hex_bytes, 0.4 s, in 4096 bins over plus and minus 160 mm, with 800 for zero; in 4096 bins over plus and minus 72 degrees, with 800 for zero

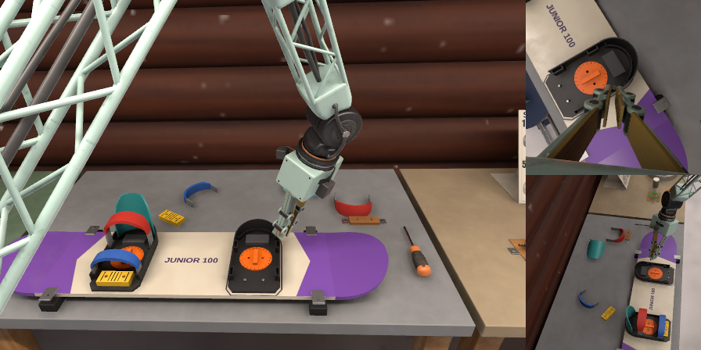R 32 593 734, -28 94 18, 65 5 76, 9. Camera 717, -2 51 86, 100 3 0

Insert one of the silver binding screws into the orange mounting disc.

8526578E988E75458EFFF
